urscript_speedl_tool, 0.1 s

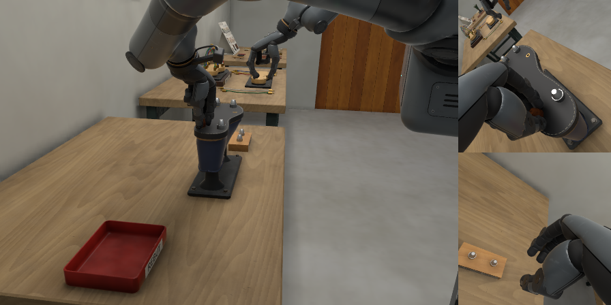R 109 199 1268, 0 100 0, -93 0 35, 29, tips 17 24 124, 26 69 125, 6 69 125, -13 40 67. L -53 238 866, 0 100 0, -30 0 -95, 12, tips 16 -33 124, 25 -61 125, 6 -62 126, -14 -43 56. Base. Camera 416, 1 34 94, 100 -2 0

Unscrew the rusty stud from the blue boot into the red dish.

speedl(in_tool([0.000, 0.000, 0.000, 0.00, 0.00, 0.00]), a=5) # right
rq_move(177) # right
set_thumb([0.000, 0.000, 0.000]) # right
set_index([0.000, 0.000, 0.000]) # right
set_middle([0.000, 0.000, 0.000]) # right
set_ring([0.000, 0.000, 0.000]) # right
speedl(in_tool([0.000, 0.000, 0.000, 0.00, 0.00, 0.00]), a=5) # left
rq_move(216) # left
set_thumb([-0.004, 0.014, 0.006]) # left
set_index([0.000, 0.000, 0.000]) # left
set_middle([0.000, -0.020, 0.004]) # left
set_ring([0.000, 0.000, 0.000]) # left
set_base([0.000, 0.000, 0.00])
